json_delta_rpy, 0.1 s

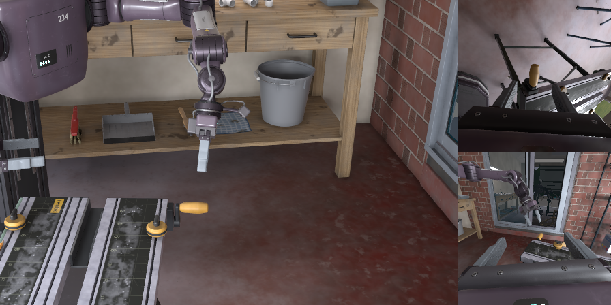R 399 -308 978, 57 82 -7, 82 -56 14, 110. L 618 1 878, 21 -46 -86, 50 -71 50, 66. Camera 1461 -1125 1667, -50 73 -47, 82 57 2

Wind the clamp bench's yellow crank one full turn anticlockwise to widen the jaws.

{"done": true}
